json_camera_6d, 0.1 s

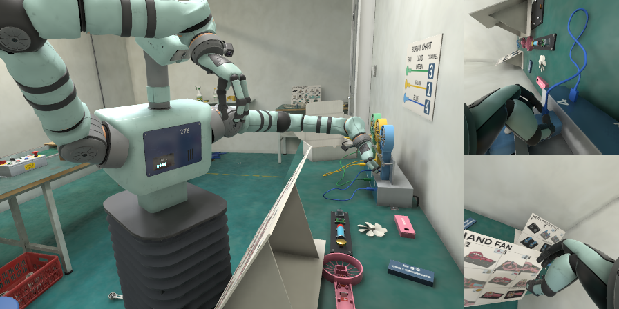R 0 -72 522, 7 96 27, 55 19 -81, 35, tips 12 15 104, 18 63 106, 4 63 105. L 545 64 1053, 63 78 -1, 39 -31 87, 3, tips 18 -27 91, 16 -48 91, 6 -38 53. Base. Camera 485, -7 -96 -27
{"right": {"position": [0.000, -0.072, 0.522], "rotation": [0.834, -0.200, 0.515, 0.548, 0.188, -0.815], "gripper": 0.035, "thumb": [0.012, 0.015, 0.104], "index": [0.018, 0.063, 0.106], "middle": [0.004, 0.063, 0.105]}, "left": {"position": [0.545, 0.064, 1.053], "rotation": [-0.672, 0.551, 0.494, 0.386, -0.309, 0.869], "gripper": 0.003, "thumb": [0.018, -0.027, 0.091], "index": [0.016, -0.048, 0.091], "middle": [0.006, -0.038, 0.053]}, "base": [0.000, 0.000, 0.000]}

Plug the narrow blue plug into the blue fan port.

{"right": {"position": [0.002, -0.072, 0.522], "rotation": [0.834, -0.200, 0.515, 0.548, 0.189, -0.815], "gripper": 0.035, "thumb": [0.012, 0.015, 0.104], "index": [0.018, 0.062, 0.106], "middle": [0.004, 0.063, 0.105]}, "left": {"position": [0.551, 0.065, 1.052], "rotation": [-0.661, 0.543, 0.518, 0.418, -0.307, 0.855], "gripper": 0.000, "thumb": [0.017, -0.046, 0.080], "index": [0.020, -0.030, 0.078], "middle": [0.006, -0.038, 0.053]}, "base": [0.000, 0.000, 0.000]}
